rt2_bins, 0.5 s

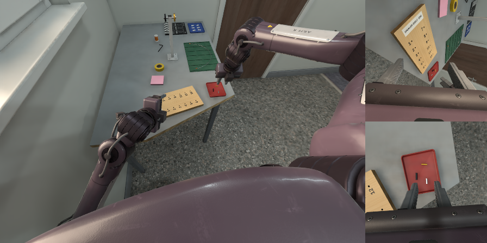R 591 -377 88, 32 -9 -94, -28 -96 0, 31. L 470 -39 141, 70 -41 -59, 51 -29 81, 88. Camera 122 -22 566, 52 -15 -84, -29 -96 0

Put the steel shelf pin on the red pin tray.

0 122 129 167 128 128 128 161 128 128 128 128 128 128 52
